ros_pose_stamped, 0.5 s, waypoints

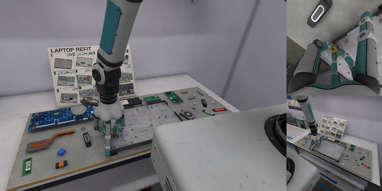R 466 256 47, 0 0 -100, 8 -100 0, 21, tips 0 -20 147, 95 -31 143, 11 15 147, -10 15 147, -97 -31 142. Base. Camera -6 292 501, 81 -27 -52, -29 -96 5
pose: {position: {x: 0.4661, y: 0.2558, z: 0.0466}, orientation: {x: 0.999, y: 0.042, z: 0.001, w: 0.001}}
gripper: {position: 0.0214}
thumb: {thumb_x: 0.0000, thumb_y: -0.0196, thumb_z: 0.1468}
index: {index_x: 0.0953, index_y: -0.0306, index_z: 0.1431}
middle: {middle_x: 0.0106, middle_y: 0.0151, middle_z: 0.1469}
ring: {ring_x: -0.0104, ring_y: 0.0149, ring_z: 0.1469}
little: {little_x: -0.0966, little_y: -0.0315, little_z: 0.1420}
base: {forward: 0.0000, left: 0.0000, turn_left: 0.000}

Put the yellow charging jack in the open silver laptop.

pose: {position: {x: 0.4663, y: 0.2556, z: 0.0636}, orientation: {x: 0.999, y: 0.042, z: 0.001, w: 0.001}}
gripper: {position: 0.0277}
thumb: {thumb_x: 0.0000, thumb_y: -0.0225, thumb_z: 0.1469}
index: {index_x: 0.1077, index_y: -0.0351, index_z: 0.1340}
middle: {middle_x: 0.0124, middle_y: 0.0180, middle_z: 0.1469}
ring: {ring_x: -0.0133, ring_y: 0.0178, ring_z: 0.1469}
little: {little_x: -0.1082, little_y: -0.0352, little_z: 0.1331}
